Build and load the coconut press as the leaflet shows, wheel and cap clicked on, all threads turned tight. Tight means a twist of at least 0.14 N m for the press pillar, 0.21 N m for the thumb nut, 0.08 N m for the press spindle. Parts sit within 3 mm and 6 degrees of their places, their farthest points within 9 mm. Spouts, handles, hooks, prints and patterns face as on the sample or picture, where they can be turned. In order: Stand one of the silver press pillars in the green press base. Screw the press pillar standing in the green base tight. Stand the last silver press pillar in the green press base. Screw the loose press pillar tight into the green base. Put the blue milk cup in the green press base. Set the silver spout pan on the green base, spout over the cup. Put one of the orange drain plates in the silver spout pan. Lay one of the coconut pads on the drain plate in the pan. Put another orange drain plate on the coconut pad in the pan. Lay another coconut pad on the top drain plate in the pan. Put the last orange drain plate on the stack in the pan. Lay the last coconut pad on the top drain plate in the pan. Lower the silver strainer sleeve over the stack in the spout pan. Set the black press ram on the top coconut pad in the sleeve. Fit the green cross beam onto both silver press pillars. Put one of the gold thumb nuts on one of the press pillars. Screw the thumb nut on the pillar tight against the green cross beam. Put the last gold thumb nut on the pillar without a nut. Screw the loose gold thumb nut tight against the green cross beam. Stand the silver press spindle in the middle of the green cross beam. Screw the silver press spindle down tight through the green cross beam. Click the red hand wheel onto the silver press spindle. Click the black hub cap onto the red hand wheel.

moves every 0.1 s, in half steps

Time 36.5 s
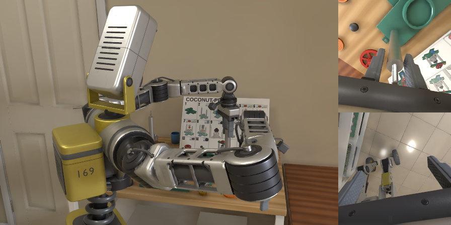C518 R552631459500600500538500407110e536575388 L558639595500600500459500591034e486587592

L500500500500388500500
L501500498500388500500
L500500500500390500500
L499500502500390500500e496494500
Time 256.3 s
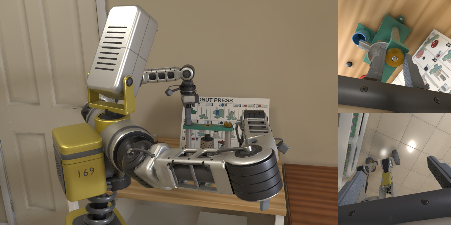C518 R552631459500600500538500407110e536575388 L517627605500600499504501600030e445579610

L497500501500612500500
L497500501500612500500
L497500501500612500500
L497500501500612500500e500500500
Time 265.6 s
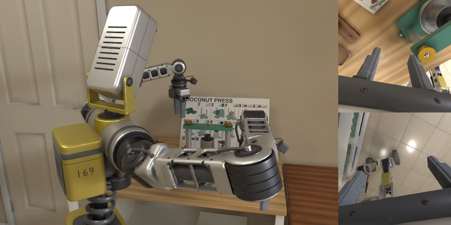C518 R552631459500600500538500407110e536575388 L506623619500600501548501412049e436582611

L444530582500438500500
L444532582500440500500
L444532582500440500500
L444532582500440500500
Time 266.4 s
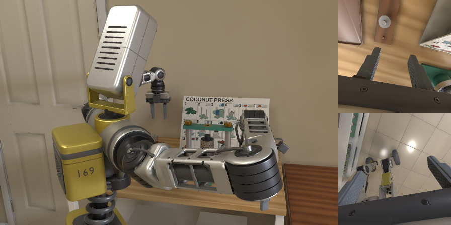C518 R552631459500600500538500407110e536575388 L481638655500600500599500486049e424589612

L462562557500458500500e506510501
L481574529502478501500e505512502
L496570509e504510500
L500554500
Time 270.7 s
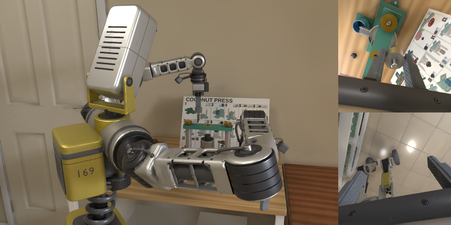C518 R552631459500600500538500407110e536575388 L530614607500600501502499600031e459573605

L551480444500458500500
L529506469500474500500
L510524491
L499522502
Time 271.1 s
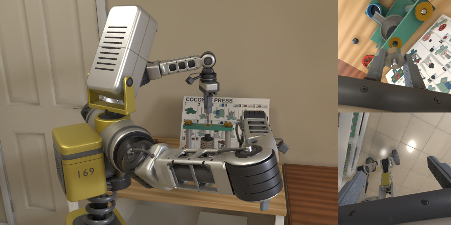C518 R552632459500600500538500407110e536575388 L537614600500600501481499598031e466572602

hold
hold
hold
L499504502
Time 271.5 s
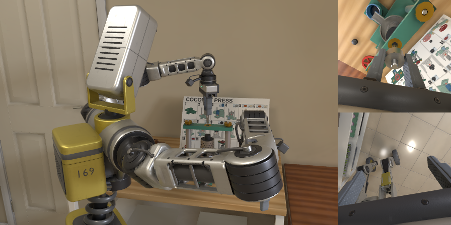C518 R552631459500600500538500407110e536575388 L537615600500600500481500598031e466572602

L501512503
L500516500
L500520500
L500528500
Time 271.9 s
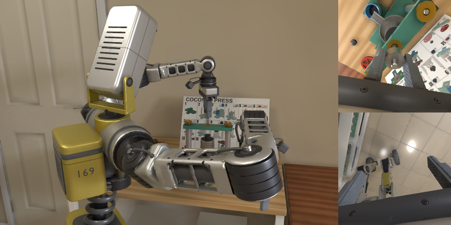C518 R552631459500600500538500407110e536575388 L537618600500600501481499598031e466574603

L500532500
L500528500
L500520500
L500508500
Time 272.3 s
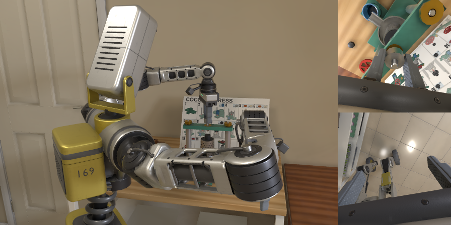C518 R552631459500600500538500407110e536575388 L537624600500600500481499598031e466577603

hold
hold
L500502500500544500500
L500502500500590500500e497500501
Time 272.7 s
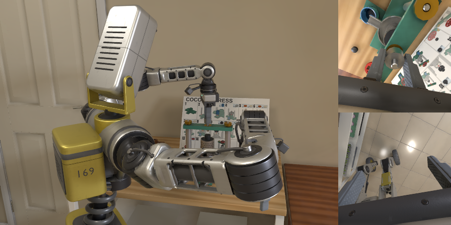C518 R552631459500600500538500407110e536575388 L537624600500600501504499600031e466577604

L500502500500606500500
L500502500500606500500
L500502500500606500500
L500502500501606498500e499502502
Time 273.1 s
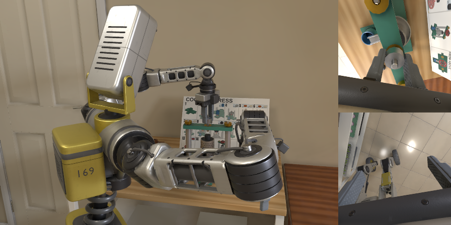C518 R552631459500600500538500407110e536575388 L537625600500600500574500567031e465578604

L500502500500608500500
L500502500500608500500
L500500500501606498500
L501500498500606500500e497504501
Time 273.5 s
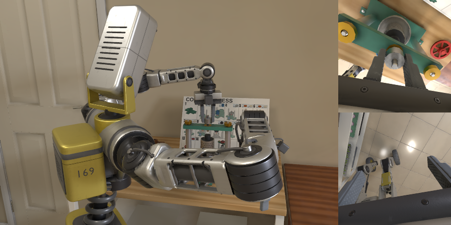C518 R552631459500600500538500407110e536575388 L537625600500600500600500493031e465579604

L501500498500608500500
L498500499500608500500e500498500
L498500499500606500500
L498500499500606500500
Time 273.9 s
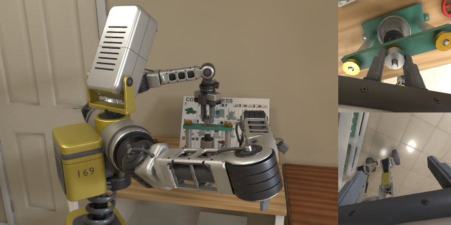C518 R552632459500600500538500407110e536575388 L537625600500600499564499423031e466580604

L498500499500608500500
L498500499500600500500e500502500
L498500499500562500500
L498500499500522500500
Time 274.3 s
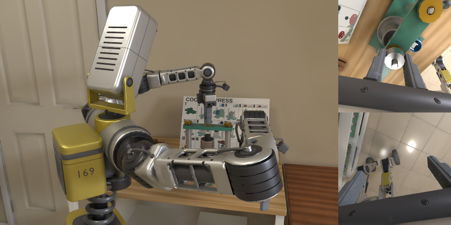C518 R552632459500600500538500407110e536575388 L537625600500600499511499401031e466580604

hold
hold
L500500500500498500511
L500498500500490500500
L500498500500452500500
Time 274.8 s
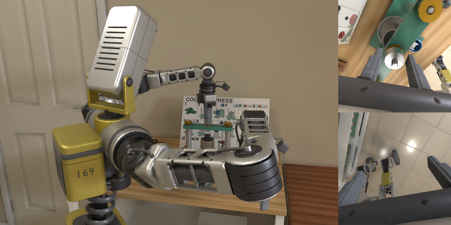C518 R552631459500600500538500407110e536575388 L537625600500600499513499401042e466581604

L500500500500410500500
L500502500500392500500e496494500
L500500500500390500500
L502498501500390500500
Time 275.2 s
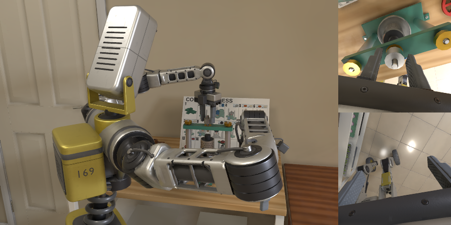C518 R552631459500600500538500407110e536575388 L537625600500600499577500436042e466580604

L502500501500390500500e498494499
L500500500500390500500
L500498500501390498500
L500500500500388500500e498494499
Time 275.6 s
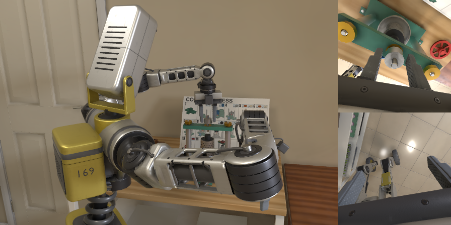C518 R552631459500600500538500407110e536575388 L537625600501600500599499513042e465579604

L500502500500388500500
L500500500500390500500
L500500500500390500500e496492498
L500500500498390499500
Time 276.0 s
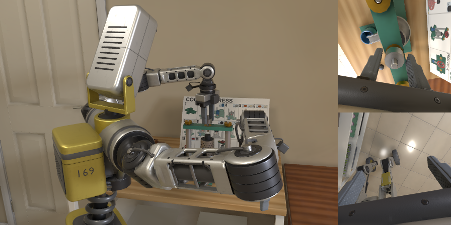C518 R552631459500600500538500407110e536575388 L537625600500600501557499582042e465578604

L500498500500390500500
L499500502500390500500e499490497
L500500500500390500500
L500500500500390500500
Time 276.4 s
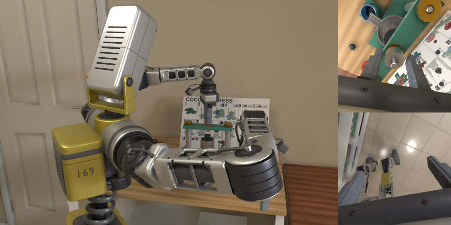C518 R552632459500600500538500407110e536575388 L537625600500600501478499597042e465576603

L500500500500390500500
L500500500498388499500e501492498
L498500499498388499500
L498500499500390500500
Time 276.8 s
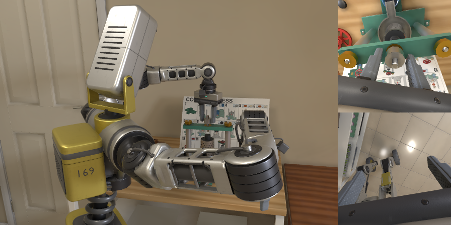C518 R552631459500600500538500407110e536575388 L537625600499600500413499548042e466575603

L500500500500390500500e499492497
L502500501500390500500
L500500500500398500479
L498500499500434500500
